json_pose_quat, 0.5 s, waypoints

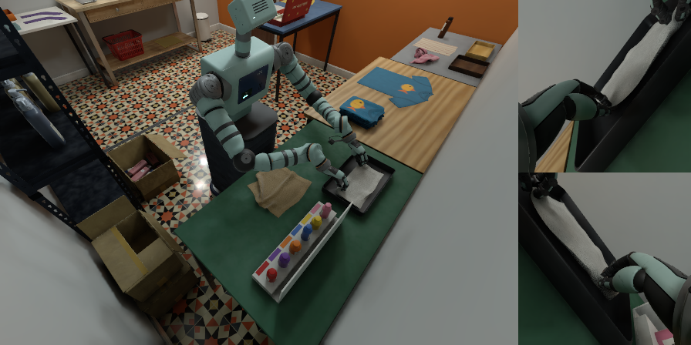R 632 -15 21, 34 0 -94, 92 17 34, 0, tips 13 49 102, 17 60 105, 3 59 105. L 630 175 22, 35 0 -94, -93 17 -34, 0, tips 13 -48 102, 19 -59 105, 3 -52 103. Base. Camera 777 -708 848, -42 48 -77, 74 67 1
{"right": {"position": [0.632, -0.015, 0.021], "rotation": [0.135, 0.633, 0.754, 0.112], "gripper": 0.000, "thumb": [0.013, 0.049, 0.102], "index": [0.017, 0.060, 0.105], "middle": [0.003, 0.059, 0.105]}, "left": {"position": [0.630, 0.175, 0.022], "rotation": [0.135, -0.635, 0.753, -0.112], "gripper": 0.000, "thumb": [0.013, -0.048, 0.102], "index": [0.019, -0.059, 0.105], "middle": [0.003, -0.052, 0.103]}, "base": [0.000, 0.000, 0.000]}

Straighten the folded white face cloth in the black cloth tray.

{"right": {"position": [0.632, -0.015, 0.019], "rotation": [0.134, 0.634, 0.754, 0.111], "thumb": [0.016, 0.066, 0.091], "index": [0.017, 0.041, 0.099], "middle": [0.004, 0.052, 0.103]}, "left": {"position": [0.631, 0.176, 0.024], "rotation": [0.134, -0.634, 0.753, -0.112], "thumb": [0.016, -0.059, 0.096], "index": [0.017, -0.044, 0.101], "middle": [0.003, -0.052, 0.104]}}
